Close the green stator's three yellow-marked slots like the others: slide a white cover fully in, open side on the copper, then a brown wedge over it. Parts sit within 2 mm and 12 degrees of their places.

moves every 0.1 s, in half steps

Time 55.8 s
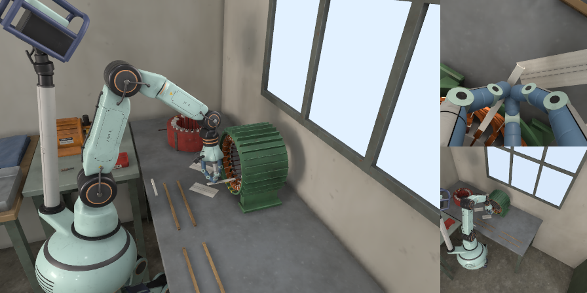C530 R498682502509598482469520593000t500488645i503502644m492503646e426573483

R527502509
R525502510503500496500
R527502511504498490500
R527504509504498487500
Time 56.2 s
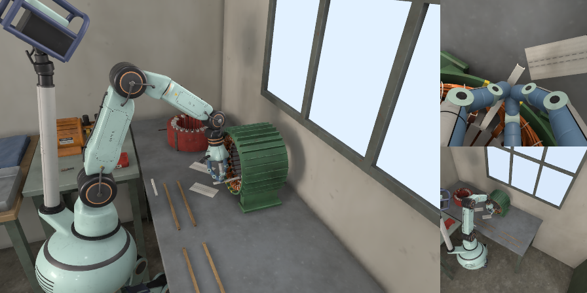C530 R505683504513598483470520593000t500488645i503502644m492503646e429574484

R521502508504498487500
R517502507504498489500
R510500504
hold
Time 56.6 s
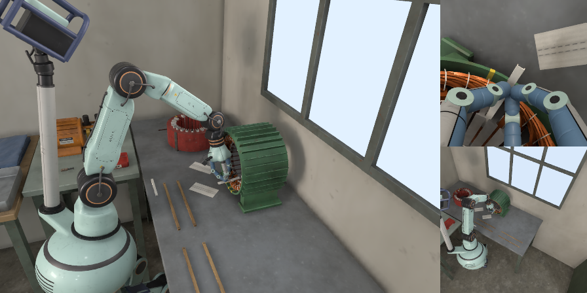C530 R508683505521597486470520593000t500488645i503502644m492503646e429574484

hold
hold
Rt500505498i494497497m509497495
Rt500501499i501501499m503500497
Rt500497501i509505502m496504500
